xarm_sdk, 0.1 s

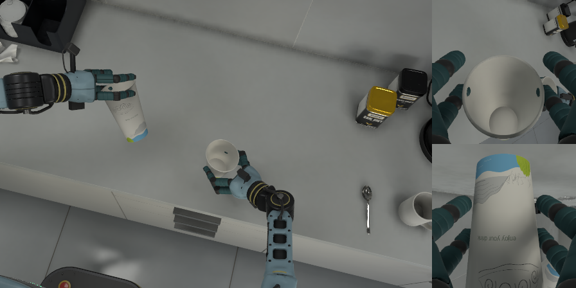R 525 -352 98, 48 73 -48, -84 55 0, 58, tips 19 -37 131, 19 37 131, -19 38 131, -19 -38 131. L 587 -80 315, 55 -62 -56, -26 -76 59, 71, tips 19 43 131, 19 -43 131, -19 -43 131, -19 42 131. Camera 135 -344 1283, 35 1 -94, 22 -97 7
right.set_servo_cartesian([525.0, -352.1, 98.4, -179.9, 61.3, -123.0])
right.set_gripper_position(440)
right.move_thumb(18.6, -36.9, 130.9)
right.move_index(18.6, 37.1, 130.8)
right.move_middle(-18.6, 37.7, 131.0)
right.move_ring(-18.6, -37.6, 131.1)
left.set_servo_cartesian([587.4, -80.1, 314.8, 133.3, -35.5, 13.1])
left.set_gripper_position(537)
left.move_thumb(18.6, 43.4, 131.3)
left.move_index(18.6, -43.3, 131.4)
left.move_middle(-18.6, -43.2, 131.2)
left.move_ring(-18.6, 42.2, 130.5)

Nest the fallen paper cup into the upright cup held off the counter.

right.set_servo_cartesian([522.6, -339.2, 99.2, -180.1, 61.3, -118.7])
right.set_gripper_position(443)
right.move_thumb(18.6, -36.9, 131.3)
right.move_index(18.6, 37.4, 130.8)
right.move_middle(-18.6, 32.6, 130.8)
right.move_ring(-18.6, -31.6, 131.1)
left.set_servo_cartesian([574.1, -116.3, 325.1, 134.0, -43.3, 2.6])
left.set_gripper_position(541)
left.move_thumb(18.6, 43.7, 131.3)
left.move_index(18.6, -43.6, 131.4)
left.move_middle(-18.6, -36.2, 130.2)
left.move_ring(-18.6, 36.2, 130.3)
